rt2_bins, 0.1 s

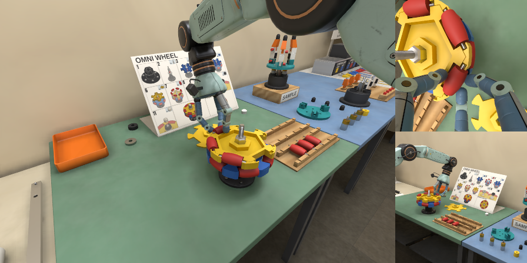R 506 -196 111, -42 9 -91, 89 -17 -42, 24, tips 0 -32 148, 12 7 147, -12 8 147. Base. Camera 214 167 376, 62 -60 -51, -71 -71 -2

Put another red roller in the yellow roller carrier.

0 128 128 128 128 128 128 206 128 126 128 129 129 128 127 129 128 128 128 128
